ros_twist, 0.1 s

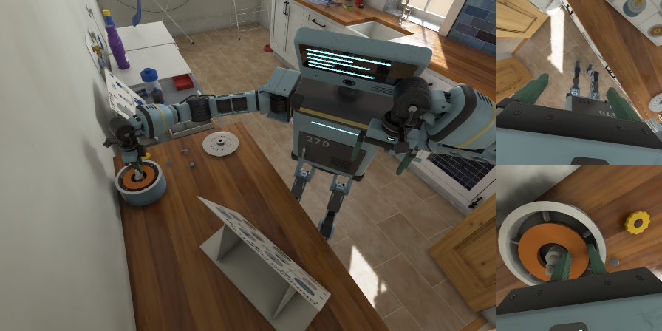R 491 -675 83, 0 -1 -100, -81 -59 0, 31. L 319 147 345, 0 0 -100, 0 -100 0, 110. Base. Camera 918 54 868, -60 -31 -73, -46 89 -1

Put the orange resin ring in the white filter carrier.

right_twist: {linear: {x: 0.000, y: 0.001, z: 0.020}, angular: {x: 0.04, y: 0.00, z: 0.00}}
right_gripper: {position: 0.046}
left_twist: {linear: {x: 0.000, y: 0.000, z: 0.000}, angular: {x: 0.00, y: 0.00, z: 0.00}}
left_gripper: {position: 0.110}
cmd_vel: {linear: {x: 0.000, y: 0.000}, angular: {z: 0.00}}
